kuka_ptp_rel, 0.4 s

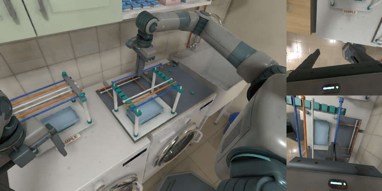R joints 100 30 -85 104 -87 98 2, 602 -123 257, 12 -4 -99, 94 -30 13, 7. L joints 114 67 -101 107 -78 98 -140, 532 435 265, 0 0 -100, 0 -100 0, 128. Torso joints 733. Base. Camera 232 421 736, 37 -61 -70, -81 -58 7

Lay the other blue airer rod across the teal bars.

R: PTP_REL {A1 -0.45, A2 0.06, A3 -1.54, A4 0.65, A5 -0.46, A6 -1.47, A7 0.47}
R: GRIP(4.2)
L: PTP_REL {A1 0.11, A2 0.05, A3 0.05, A4 0.03, A5 0.07, A6 0.12, A7 0.01}
SET_torso({t1 -1.0})
